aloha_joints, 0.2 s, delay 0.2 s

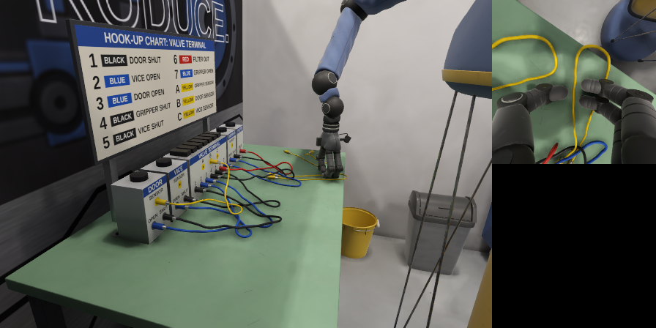R joints 68 82 -122 126 -43 -32 24, 324 -488 851, 0 0 -100, -14 99 0, 18, tips 0 -21 158, 15 20 159, -15 20 159. Torso joints 939. Base. Camera 673 595 1287, -3 -94 -33, -100 3 0
[1.187, 1.424, -2.136, 2.199, -0.757, -0.556, 0.417, 0.12, 0.000, -0.021, 0.158, 0.015, 0.020, 0.159, -0.015, 0.020, 0.159, 0.939, 0.000, 0.000, 0.000]

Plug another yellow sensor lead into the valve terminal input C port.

[1.186, 1.422, -2.137, 2.197, -0.754, -0.558, 0.416, 0.05, 0.000, -0.016, 0.159, 0.015, 0.013, 0.160, -0.015, 0.012, 0.160, 0.939, 0.000, 0.000, -0.001]
